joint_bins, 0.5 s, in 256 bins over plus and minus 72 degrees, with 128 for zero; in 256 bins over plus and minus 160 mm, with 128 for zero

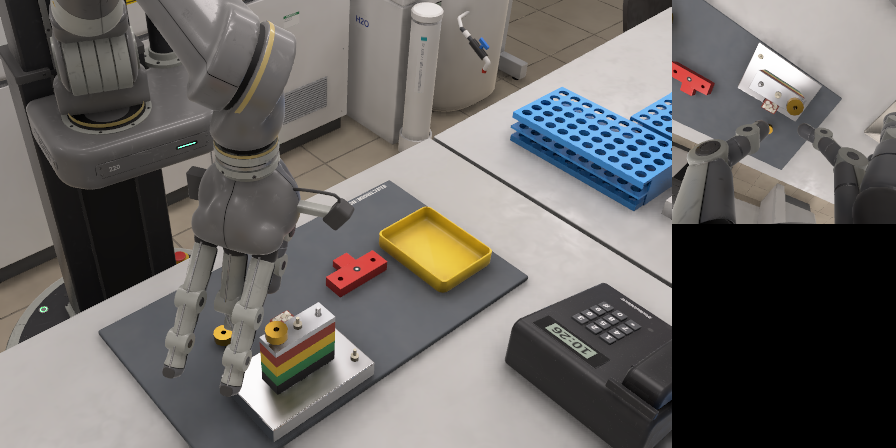R joints 13 29 15 72 -36 94 25, 676 -36 148, 1 0 -100, 61 -79 0, 38, tips 0 -32 175, 30 125 157, 0 29 178, -30 125 157. Torso joints 594. Base. Camera 1232 -297 769, -64 41 -65, 53 85 2

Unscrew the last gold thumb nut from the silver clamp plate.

127 136 131 112 120 139 121 63 128 128 128 128 128 128 128 128 128 128 128 128 128 128 128 128
